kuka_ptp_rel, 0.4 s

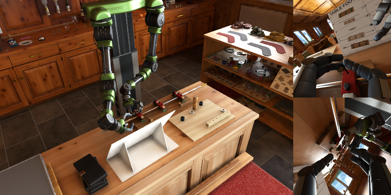R joints 30 31 63 37 -110 -160, 517 -320 982, -46 82 -33, -60 -1 80, 41, tips 0 -30 145, 12 29 147, -12 29 147. L joints -69 9 82 -55 -48 133, 463 -209 969, 98 18 -11, 9 -84 -53, 2, tips 0 10 129, 12 -6 129, -12 -10 130. Torso joints 690. Base. Camera 1543 -829 1967, -69 43 -58, 57 82 -6

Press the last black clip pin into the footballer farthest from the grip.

L: PTP_REL {A1 0.12, A2 0.12, A3 -0.63, A4 -0.31, A5 0.39, A6 0.46}
L: GRIP(0.0)
